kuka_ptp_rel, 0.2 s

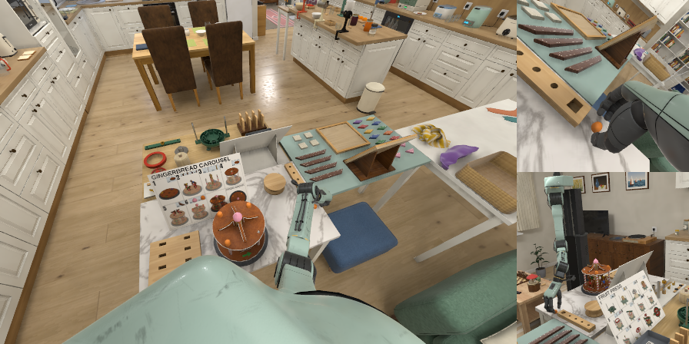R joints -36 24 63 -28 -61 51, 637 320 33, 0 0 -100, 99 -12 0, 38, tips 20 28 149, 31 85 150, 8 85 150, -14 48 80. Torso joints 743. Base. Head 54 50. Camera 76 62 939, 38 52 -77, 81 -59 0

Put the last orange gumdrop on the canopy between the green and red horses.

PTP_REL {A1 -0.10, A2 0.07, A3 -2.04, A4 -0.72, A5 1.78, A6 1.86}
GRIP(37.9)
